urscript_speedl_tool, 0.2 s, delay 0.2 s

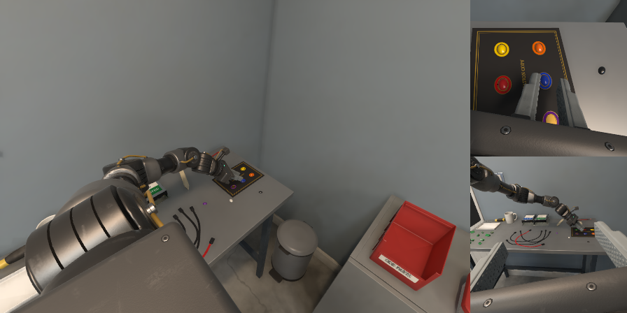R 407 297 96, -77 7 63, 62 -15 77, 110. L 15 666 708, 70 63 32, 41 1 -91, 22. Camera 710, 0 61 79, 100 0 0

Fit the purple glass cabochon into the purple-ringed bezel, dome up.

speedl(in_tool([0.000, 0.000, 0.000, 0.00, 0.00, 0.00]), a=5) # right
rq_move(0) # right
speedl(in_tool([-0.138, 0.066, -0.166, -0.06, -0.02, 0.06]), a=5) # left
rq_move(203) # left
